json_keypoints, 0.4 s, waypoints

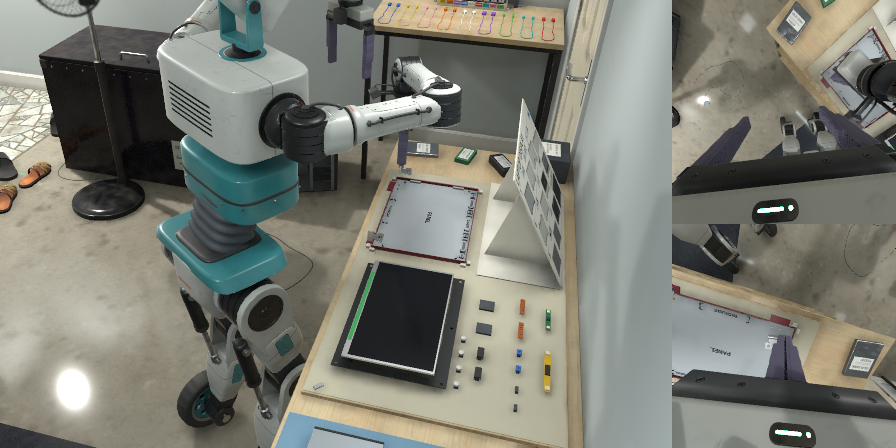R 512 -66 96, 0 0 -100, 73 69 0, 1. L 475 119 313, 0 0 -100, 0 -100 0, 128. Base. Camera -660 -1162 1003, 53 62 -58, 77 -64 1
{"right": {"points": [511.9, -65.6, 215.5, 504.6, -73.2, 95.5, 520.0, -58.8, 95.5]}, "left": {"points": [474.7, 118.8, 432.6, 474.8, 44.8, 312.6, 474.6, 192.8, 312.6]}, "base": [0.0, 0.0, 0.000]}

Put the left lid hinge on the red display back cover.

{"right": {"points": [501.3, -51.8, 184.9, 492.4, -57.9, 64.9, 508.9, -46.4, 64.8]}, "left": {"points": [474.8, 119.0, 432.6, 474.8, 45.0, 312.6, 474.7, 193.0, 312.5]}, "base": [0.0, -0.1, 0.000]}
